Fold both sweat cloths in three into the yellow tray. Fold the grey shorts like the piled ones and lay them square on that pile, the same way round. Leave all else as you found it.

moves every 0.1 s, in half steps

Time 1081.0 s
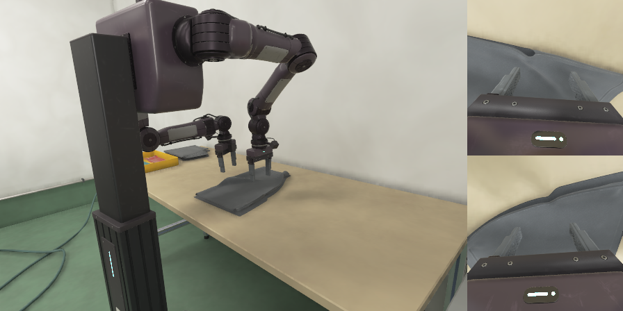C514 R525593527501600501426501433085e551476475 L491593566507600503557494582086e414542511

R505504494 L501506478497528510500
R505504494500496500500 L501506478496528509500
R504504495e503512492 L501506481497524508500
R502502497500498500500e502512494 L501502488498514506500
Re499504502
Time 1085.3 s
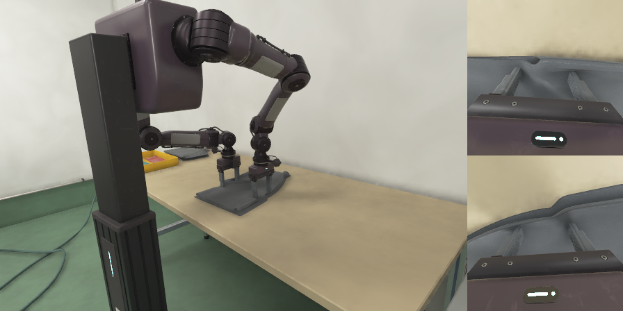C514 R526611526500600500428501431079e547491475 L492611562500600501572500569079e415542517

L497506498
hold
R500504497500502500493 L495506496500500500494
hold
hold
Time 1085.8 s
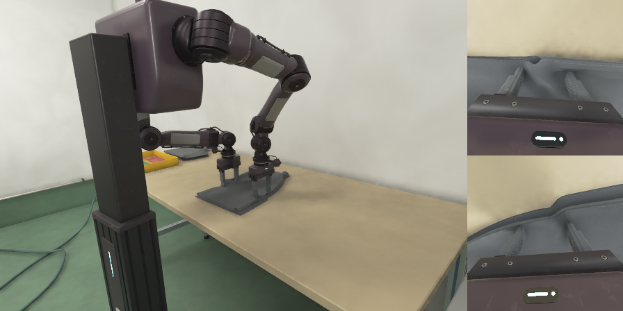C514 R526611526500600500427500431073e547491475 L492611562500600501572499569073e415542517

L497506498499500502500
R500504497500500500494 L497506498499500502493
hold
hold
hold
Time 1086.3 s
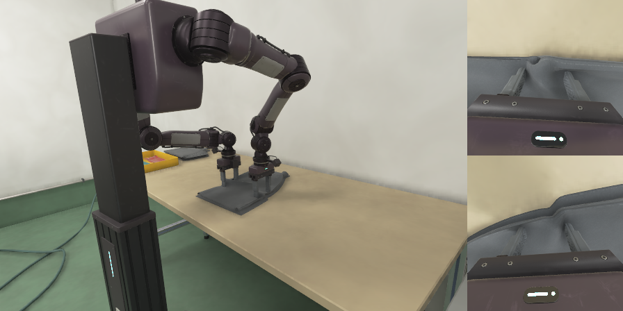C514 R526611526500600501427500431068e547491475 L492611563500600500572500569067e415542517

R500504497500500500493 L495506496500500500494
hold
hold
hold
R500504497500500500493 L497506498499500502493
hold
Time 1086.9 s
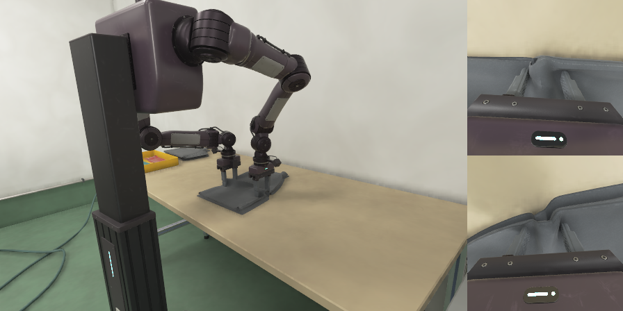C514 R526611526500600501428501431055e547491475 L492611562500600500572499569055e415542517

hold
hold
R500504497498500499494 L495506496500500500493
hold
hold
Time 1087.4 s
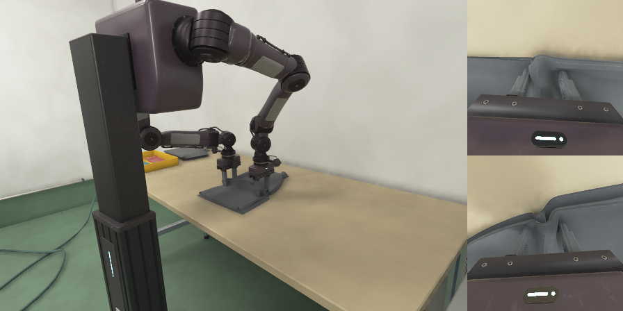C514 R526611526500600500428500431050e547491475 L492611562501600501572499569049e415542517

hold
hold
hold
R498504496500502500492 L497506498499500502494
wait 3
R500504497499500502494 L495506496500500500493
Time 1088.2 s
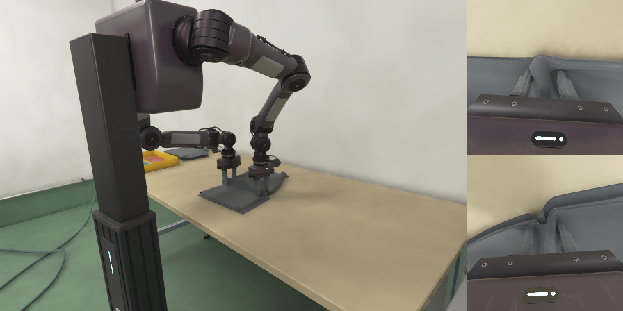C514 R526611526500600500427501431042e547491475 L492611562500600500572500569043e415542517

hold
R500506497500500500500
hold
R500504497500500500495 L497506498499500502495
hold
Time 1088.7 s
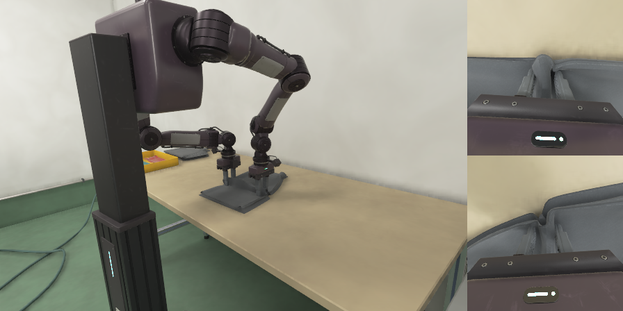C514 R526611526500600500427500431033e547491475 L492611562500600500572499569033e415542517

hold
R501504496500500500490 L495506496499500502490
R501504496500500500490 L495506496500500500490
hold
hold
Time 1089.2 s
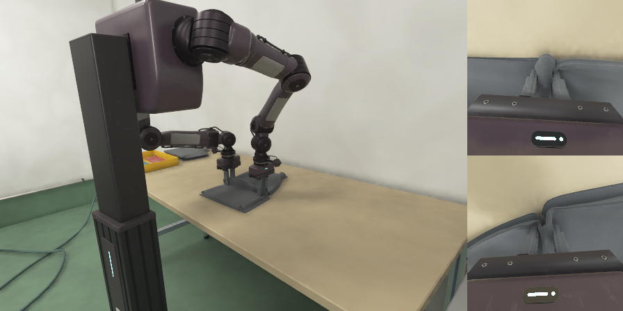C514 R526611526500600501428500431024e548491475 L492611562501600501572499569024e415542517

R500506497498500499496 L497506498499500502496
R500506497498500499505 L497506498499500502504
R499504494500500500508 L497506498499500502507
R499504494500500500490 L497506498500500500490
L497506498500500500490
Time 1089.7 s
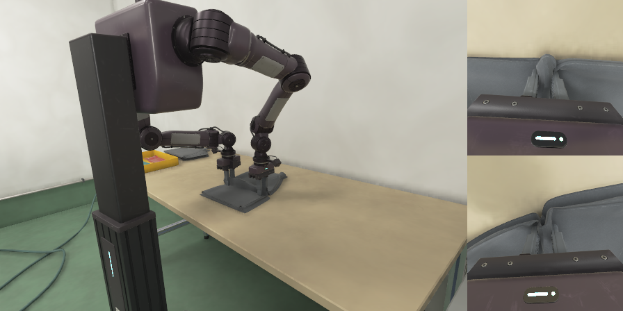C514 R526611526500600501428501431020e548491475 L492611562500600500572500569021e415542517

L497506498500500500490
L498506499499500502494
R498506496497502500494 L496506499499500502493
L497506498500500500493
R499504494500500500500 L497506498500500500493
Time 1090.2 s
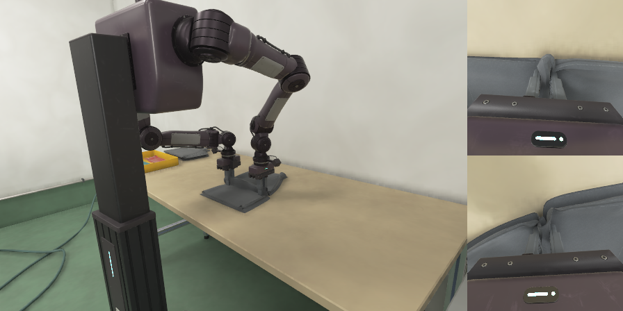C514 R526611526500600500427500431014e547491475 L492611562500600500572500569015e415542517

R499506494500500500495
hold
hold
hold
R499506494500500500490 L497506498499500502495
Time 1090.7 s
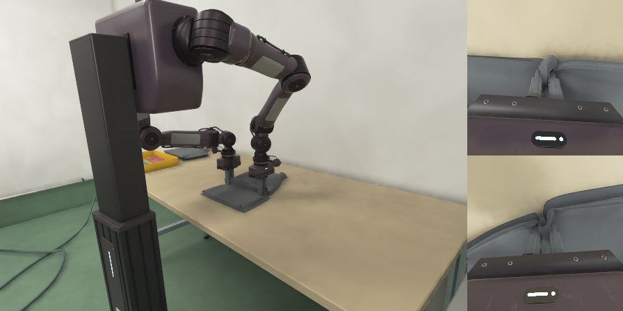C514 R526611526500600501427501431014e547491475 L492611562501600500572500569010e415542517

L497506498499500502495
R499506494497500500495 L497506498500500500495
R499506494497500500495
R499506494500500500495
R499506494500500500500
